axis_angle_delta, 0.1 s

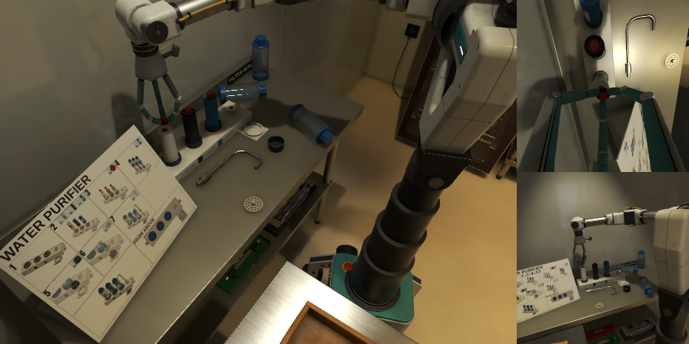R 710 -45 214, -1 0 -100, -51 86 1, 17, tips 0 -14 198, 13 8 200, -13 7 200. Base. Camera 270 683 884, 15 -65 -74, -97 -23 0

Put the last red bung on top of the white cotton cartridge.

position: 0.5 -0.1 -1.4; rotation: -0.10 -0.98 -0.16 0.7; gripper: 0.2; thumb: 0.0 1.4 -0.5; index: -2.0 -1.2 -0.9; middle: 2.2 -1.2 -1.0
base: 0.0 0.0 0.0
